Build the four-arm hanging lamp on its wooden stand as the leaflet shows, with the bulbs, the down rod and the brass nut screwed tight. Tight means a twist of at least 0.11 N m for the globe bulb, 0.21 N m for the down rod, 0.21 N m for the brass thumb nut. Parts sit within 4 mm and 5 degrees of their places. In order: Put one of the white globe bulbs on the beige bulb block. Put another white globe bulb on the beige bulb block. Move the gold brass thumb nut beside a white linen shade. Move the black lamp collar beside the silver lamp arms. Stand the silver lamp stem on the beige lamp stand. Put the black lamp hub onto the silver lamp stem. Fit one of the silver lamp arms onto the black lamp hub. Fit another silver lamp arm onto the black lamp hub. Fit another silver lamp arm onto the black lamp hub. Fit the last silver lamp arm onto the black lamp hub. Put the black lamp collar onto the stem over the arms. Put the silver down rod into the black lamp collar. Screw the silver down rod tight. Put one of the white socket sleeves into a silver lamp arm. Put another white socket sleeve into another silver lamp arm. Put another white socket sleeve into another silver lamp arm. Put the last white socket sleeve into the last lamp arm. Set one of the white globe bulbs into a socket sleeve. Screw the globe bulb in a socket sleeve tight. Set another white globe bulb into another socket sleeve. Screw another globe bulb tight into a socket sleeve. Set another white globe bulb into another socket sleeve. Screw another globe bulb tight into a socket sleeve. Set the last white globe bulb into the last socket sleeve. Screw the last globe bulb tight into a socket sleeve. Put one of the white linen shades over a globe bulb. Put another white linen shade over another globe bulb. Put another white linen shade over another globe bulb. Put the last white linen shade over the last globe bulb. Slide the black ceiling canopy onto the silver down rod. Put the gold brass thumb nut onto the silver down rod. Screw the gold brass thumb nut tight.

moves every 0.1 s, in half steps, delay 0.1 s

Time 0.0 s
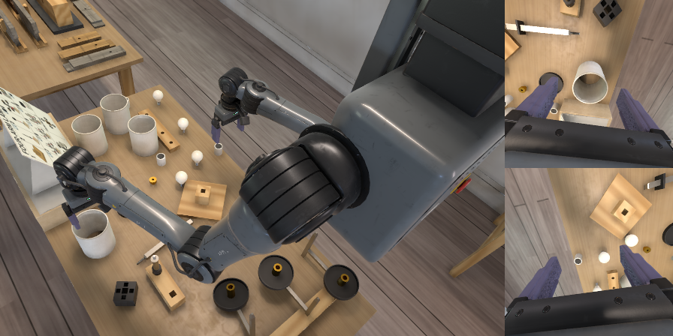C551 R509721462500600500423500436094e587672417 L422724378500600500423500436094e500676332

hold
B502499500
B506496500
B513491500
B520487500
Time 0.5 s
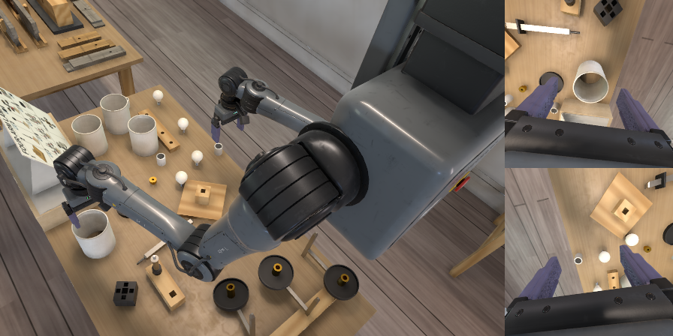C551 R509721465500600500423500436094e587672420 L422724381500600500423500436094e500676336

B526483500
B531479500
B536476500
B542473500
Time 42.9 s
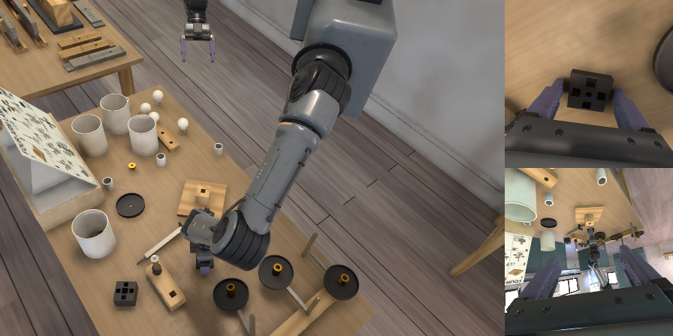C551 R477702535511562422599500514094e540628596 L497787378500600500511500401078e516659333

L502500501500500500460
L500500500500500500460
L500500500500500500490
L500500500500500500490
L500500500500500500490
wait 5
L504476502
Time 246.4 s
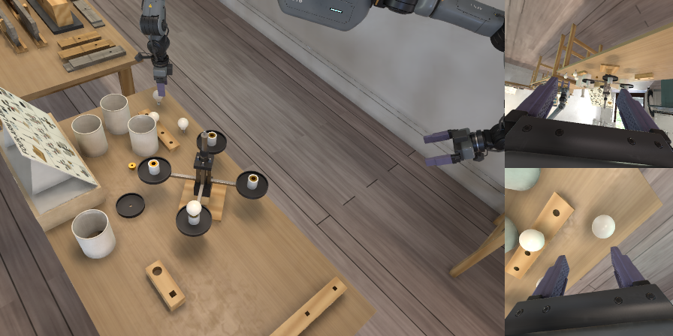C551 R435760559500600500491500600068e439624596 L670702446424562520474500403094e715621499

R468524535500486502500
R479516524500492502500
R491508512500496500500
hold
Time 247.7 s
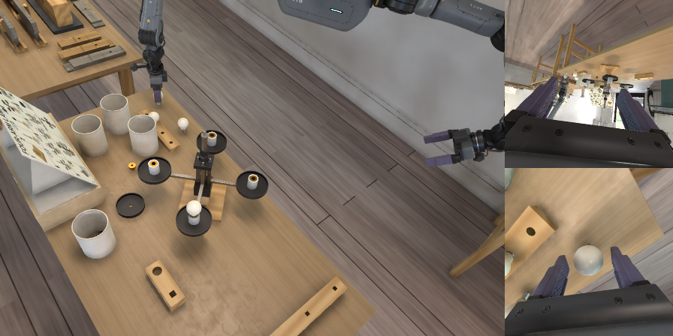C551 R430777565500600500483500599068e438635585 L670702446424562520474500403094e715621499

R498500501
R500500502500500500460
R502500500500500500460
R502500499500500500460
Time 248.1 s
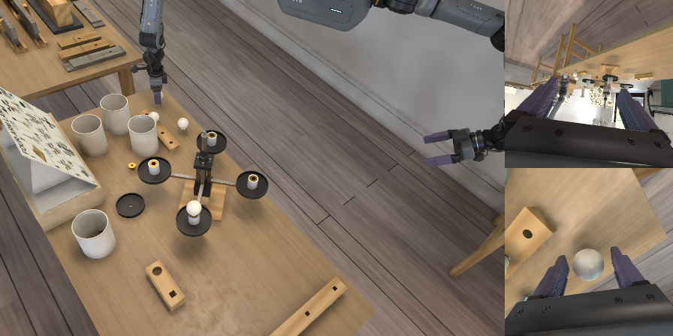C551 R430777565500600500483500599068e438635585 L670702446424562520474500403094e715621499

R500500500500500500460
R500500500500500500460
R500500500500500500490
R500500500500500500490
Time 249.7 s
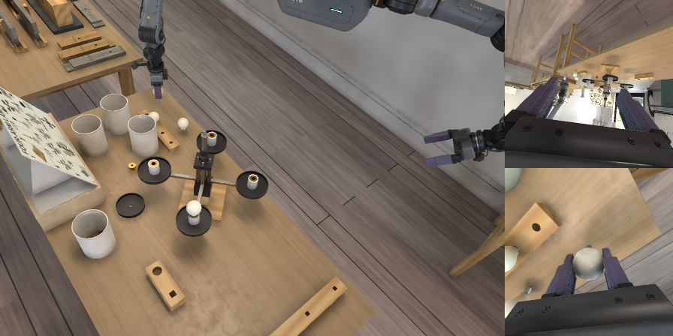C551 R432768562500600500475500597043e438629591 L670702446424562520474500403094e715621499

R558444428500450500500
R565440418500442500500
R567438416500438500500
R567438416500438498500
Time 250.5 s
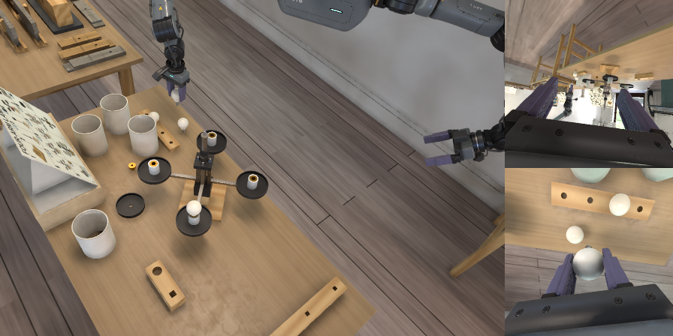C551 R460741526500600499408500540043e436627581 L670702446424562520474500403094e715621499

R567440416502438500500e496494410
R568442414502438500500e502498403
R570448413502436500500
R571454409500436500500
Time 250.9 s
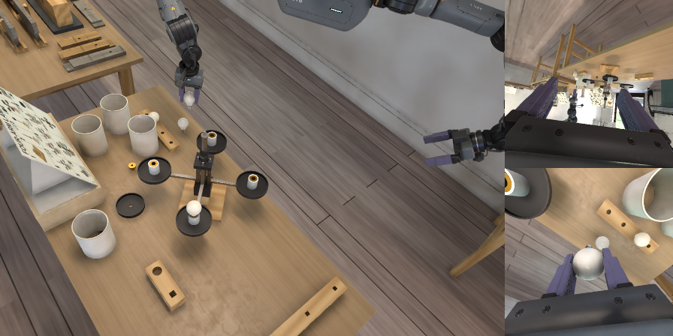C551 R475728507499600500400499492043e437626560 L670702446424562520474500403094e715621499

R574464405500438498500
R576472406500438498500
R576480406500436500500
R576490404500436500500e558492387
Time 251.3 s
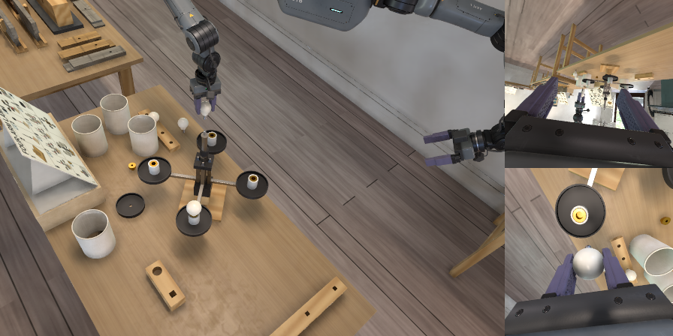C551 R491721486500600500416500446043e445626535 L670702446424562520474500403094e715621499

R577496402500438500500e567488391
R577498402498438500500
R578500405500438500500
R578500405500438500500
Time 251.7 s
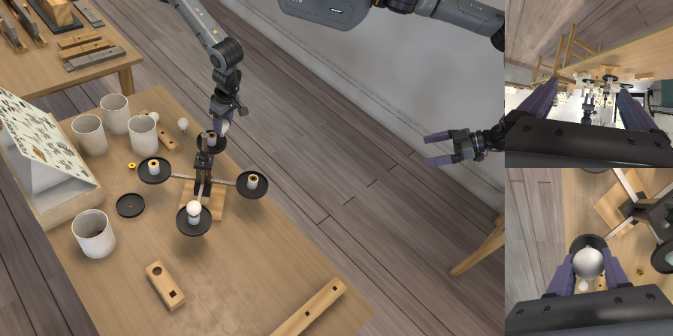C551 R508721465500600501450500413043e461624512 L670702446424562520474500403094e715621499

R577498402498438500500
R577498402498438500500
R574500405500440500500
R570502413500444500500
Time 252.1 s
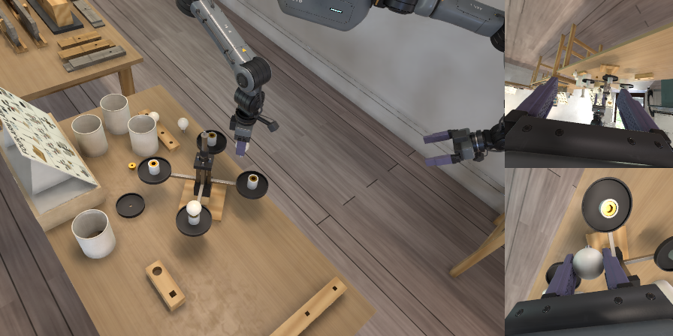C551 R525721443500600501495501400043e484623496 L670702446424562520474500403094e715621499

R551510437498460500500
R528520462498476501500
R508524484498488501500
R501518496
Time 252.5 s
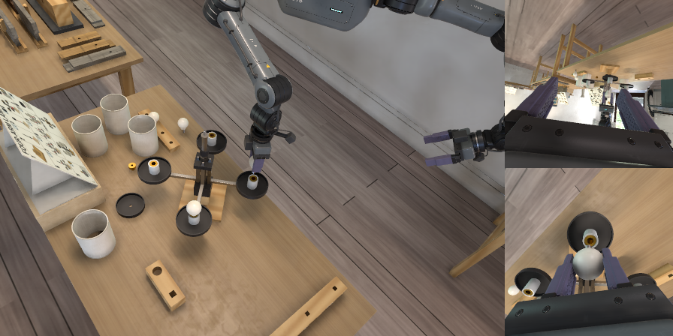C551 R533724433499600500517500401043e499625491 L670702446424562520474500403094e715621499

R500512502
hold
R500500500
hold
hold
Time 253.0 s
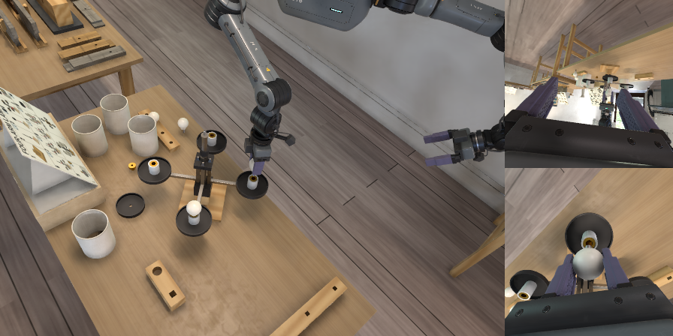C551 R533726433499600499517499401043e499626491 L670702446424562520474500403094e715621499

hold
R500514498
R502528499
R504530499
R500522498500500500500
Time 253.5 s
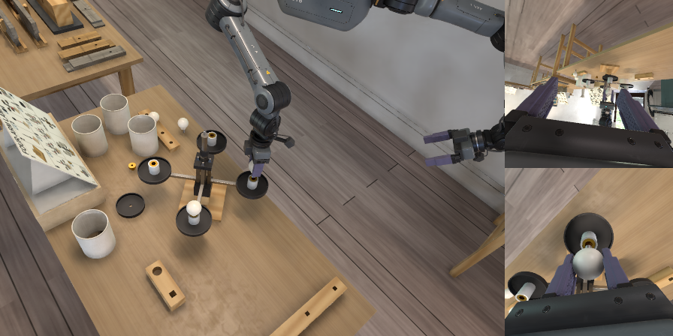C551 R533730433499600500517500401043e501628491 L670702446424562520474500403094e715621499

R500520500
R500518500
R500512500
hold
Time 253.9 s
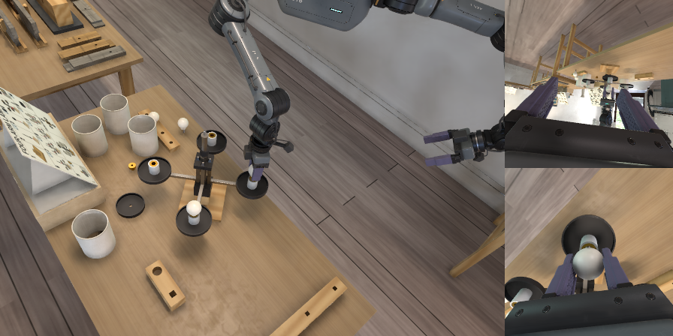C551 R533734433499600500517500401043e502631491 L670702446424562520474500403094e715621499

hold
R500502502500548500500
R500502502500594500500
R500502502500610500500
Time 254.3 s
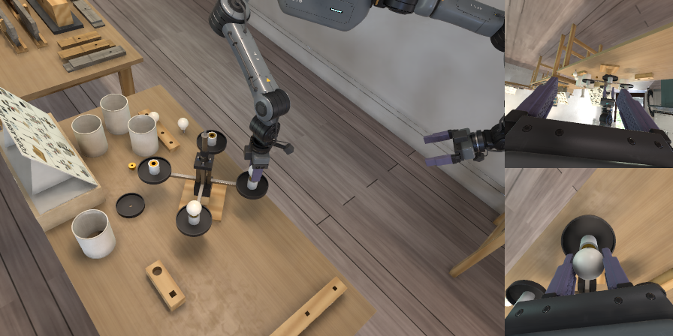C551 R533734433499600500492500400043e502633491 L670702446424562520474500403094e715621499

R500502500498612500500
R500502500498612500500
R500502502500612500500
R498502501500612500500
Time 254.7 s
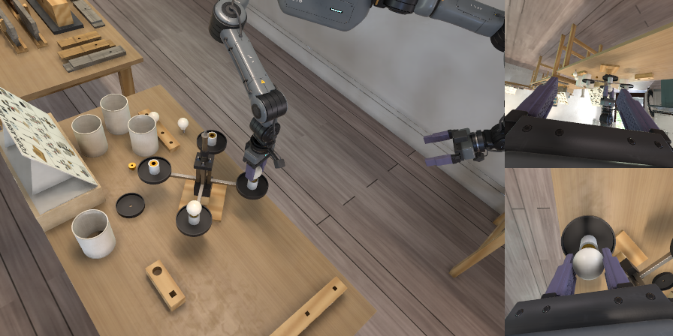C551 R533734433499600500420499440043e501639493 L670702446424562520474500403094e715621499

R498504500498612500500
R498504500498614500500
R498504501499614498500e497514503
R498504501499612498500
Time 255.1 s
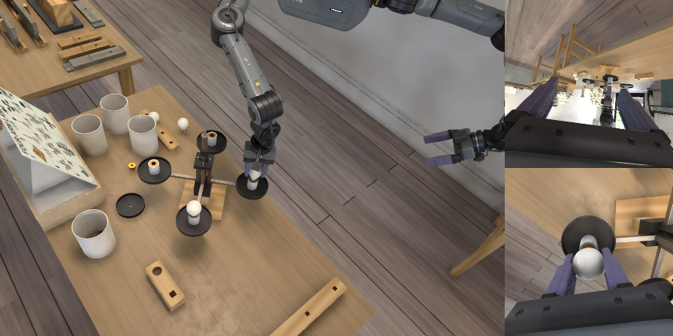C551 R533734433499600500402499521043e501642494 L670702446424562520474500403094e715621499

R498504501498612500500e498506501
R498504501500612500500
R496504501499612498500e494502500
R498504501498612500500
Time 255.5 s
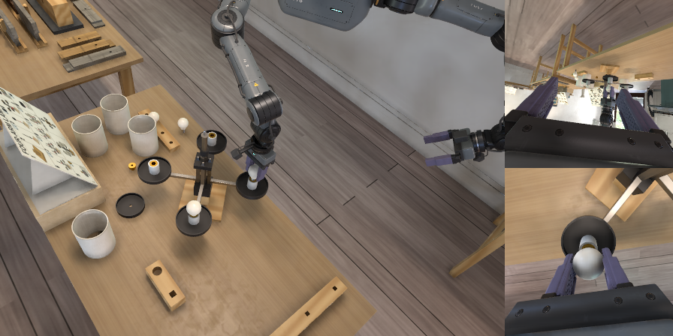C551 R533734433499600500451499587043e502643494 L670702446424562520474500403094e715621499

R496502501498612500500e496502499
R496502501498612501500e497496497
R496502499498612501500
R496504499500612502500e501506504
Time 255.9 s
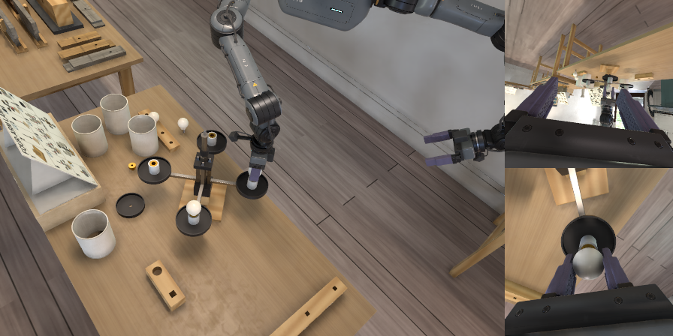C551 R533734433500600500533500594043e501644494 L670702446424562520474500403094e715621499

R496504499500612500500
R496504501498612501500
R495504503500612502500e497506503
R496502501500612502500
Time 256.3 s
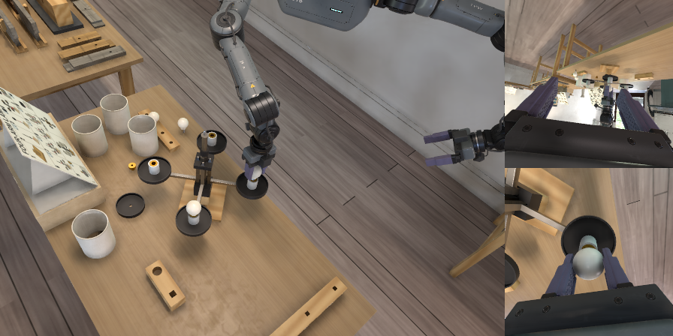C551 R533735433500600500593500537043e501646495 L670702446424562520474500403094e715621499

R496502499500612502500e502500500
R498502501500612502500
R498502501500602500512
R498502501500564500500
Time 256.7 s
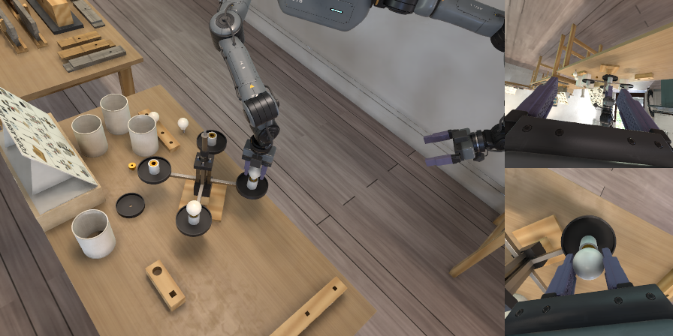C551 R533735433500600500589500455043e501647496 L670702446424562520474500403094e715621499

hold
hold
hold
R500498498500500500500
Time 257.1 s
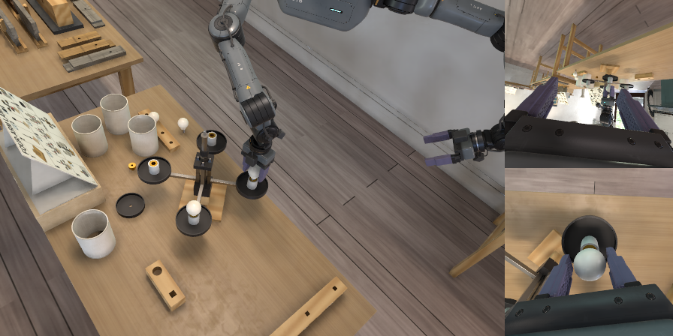C551 R533735433500600500580500439055e502648496 L670702446424562520474500403094e715621499

hold
hold
hold
R502500500500452500500
R502500500500406500500
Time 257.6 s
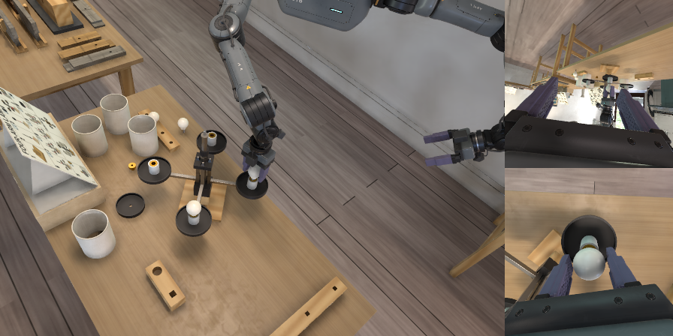C551 R533735433500600500587500452055e502647496 L670702446424562520474500403094e715621499

R500500500500392500500e496476493
R498500500500390500500
R498500500502388500500
R500500500502390500500
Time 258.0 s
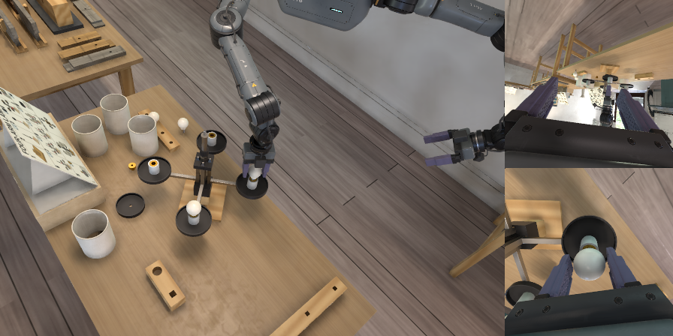C551 R533735433500600500595500533055e501643494 L670702446424562520474500403094e715621499

R502500500500390500500
R500500500500388500500
R498500501500390500500
R500498500500390500500
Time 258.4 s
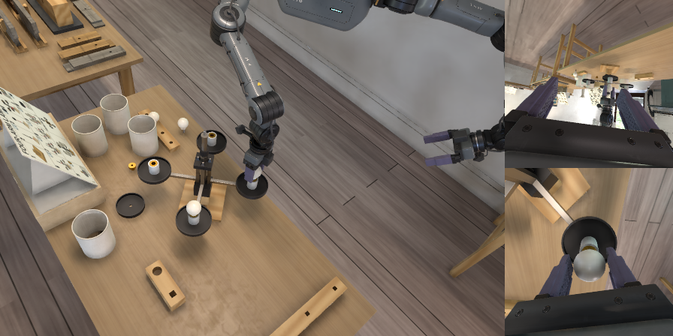C551 R533735433500600500538500592055e501639493 L670702446424562520474500403094e715621499

R500500500500390500500e502470490
R500500498500390500500
R500500500502390500500
R500500500502390500500
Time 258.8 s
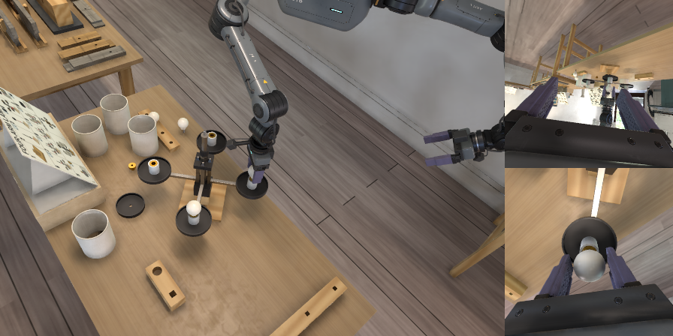C551 R533735433499600500456500590055e502633491 L670702446424562520474500403094e715621499

R502500500500388500500
R500500500500388500500
R500500500500390500500
R500498500500390498500
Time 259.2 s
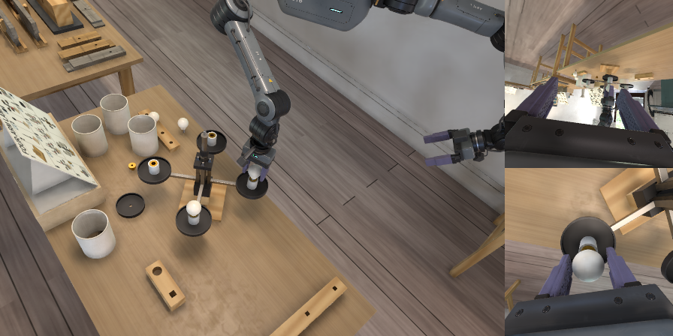C551 R533735433499600500404499526055e504627490 L670702446424562520474500403094e715621499

R500498500500390500500e500490498
R498500500500390500500e500498498
R500502500502390500500e504500501
R500500500500390500500e498502500
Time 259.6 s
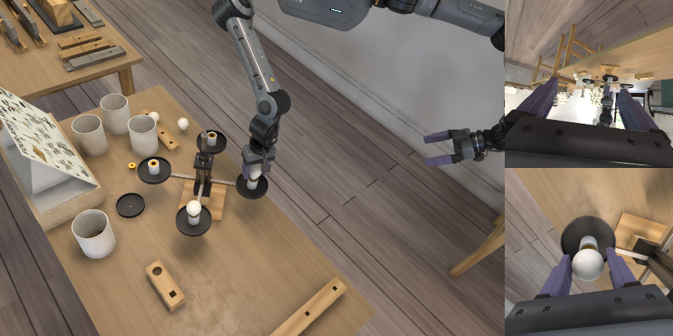C551 R533735433499600500416499446055e505625490 L670702446424562520474500403094e715621499

R500500500500390500500e496502501
R498500500502390500500e501500502
R500500500502390500500e504500499
R500500498500396500460e500498500
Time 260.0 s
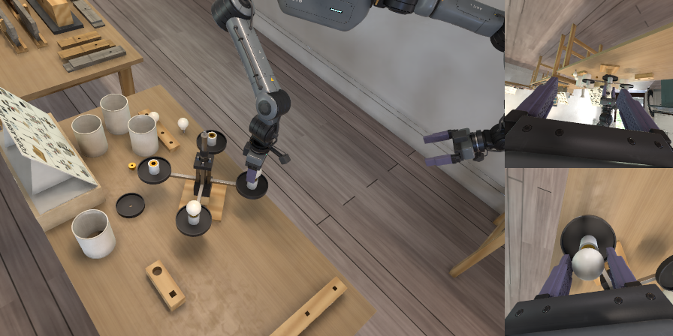C551 R533735433499600500485500401055e505625490 L670702446424562520474500403094e715621499

R500500500500436500460
R500500500500478500460
hold
R500500500500500500460
